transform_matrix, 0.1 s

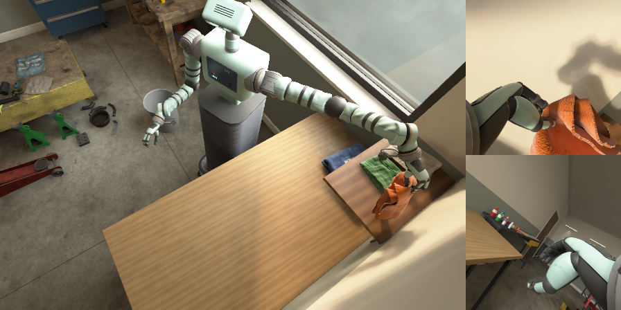R 486 -162 173, 57 26 -78, 81 0 59, 42, tips 13 12 105, 18 67 105, 4 67 105. L 140 914 541, 12 33 -94, -33 -88 -35, 8, tips 13 -24 106, 18 -51 108, 4 -39 98. Base. Camera 788 598 1342, -39 -28 -88, -61 79 3
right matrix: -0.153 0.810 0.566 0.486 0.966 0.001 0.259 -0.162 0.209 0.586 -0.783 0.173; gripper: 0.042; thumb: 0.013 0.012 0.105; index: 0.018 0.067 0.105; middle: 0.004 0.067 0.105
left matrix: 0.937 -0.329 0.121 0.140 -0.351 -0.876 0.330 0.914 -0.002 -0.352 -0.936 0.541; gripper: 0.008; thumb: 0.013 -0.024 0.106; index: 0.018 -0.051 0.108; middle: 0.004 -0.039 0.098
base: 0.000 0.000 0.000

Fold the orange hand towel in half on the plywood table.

right matrix: -0.153 0.811 0.565 0.485 0.966 0.001 0.260 -0.163 0.210 0.586 -0.783 0.173; gripper: 0.043; index: 0.017 0.067 0.105
left matrix: 0.937 -0.334 0.106 0.135 -0.351 -0.898 0.267 0.896 0.006 -0.287 -0.958 0.541; gripper: 0.000; thumb: 0.013 -0.029 0.105; index: 0.018 -0.053 0.108; middle: 0.004 -0.036 0.097
